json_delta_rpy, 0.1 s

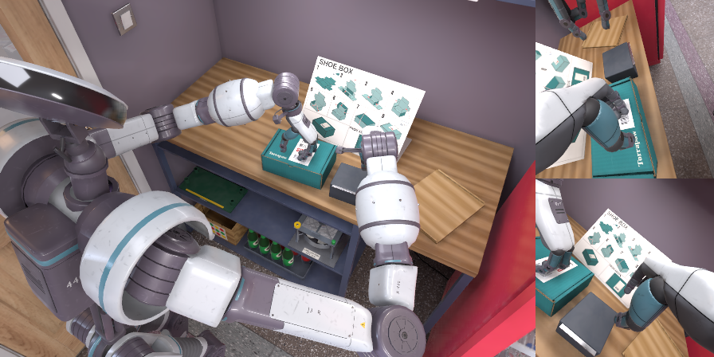R 743 -304 1045, 17 7 -98, 92 35 18, 31, tips 21 23 153, 21 93 155, 9 54 93. L 684 -59 978, -16 34 -93, -40 83 38, 44, tips 22 -25 153, 30 -90 155, 6 -90 154. Base. Camera -82 -587 1953, 49 42 -77, 60 -80 -6

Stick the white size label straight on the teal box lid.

{"left": {"position": {"x": 0.1, "y": 0.1, "z": -3.4}, "grip": 0.38}}
